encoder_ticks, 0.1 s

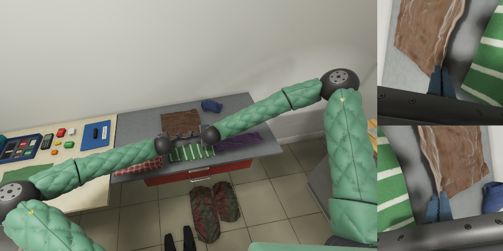R joints 114 29 -125 118 -128 59 23, 781 -42 791, 65 5 -76, 75 -17 64, 2. L joints 112 43 -123 119 -129 51 2, 798 141 791, 63 -16 -76, -77 -2 -64, 2. Torso joints 461. Base. Camera 145 148 1645, 64 -13 -75, -28 -96 -7
3347,2381,627,3391,589,2722,2313,2,3320,2543,646,3400,580,2625,2070,2,461,0,0,2048

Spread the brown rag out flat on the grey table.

3337,2386,634,3391,594,2723,2304,0,3317,2543,644,3402,585,2622,2066,0,462,0,0,2048
